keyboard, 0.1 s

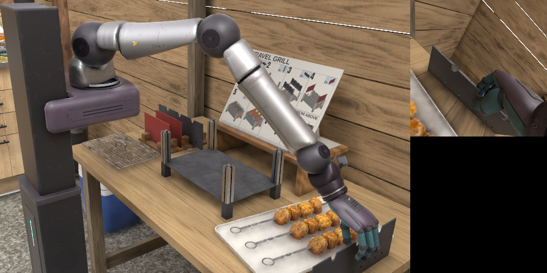R 361 600 828, 5 100 -5, 76 -7 -64, 16, tips 15 31 125, 21 62 126, 4 62 126, -13 64 122, -28 65 109. Base. Camera 686, 1 37 93, 100 -2 0

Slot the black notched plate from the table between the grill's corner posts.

> x10 index 0 -2 0 middle 0 -2 0 ring 0 -1 0 little 0 -1 0
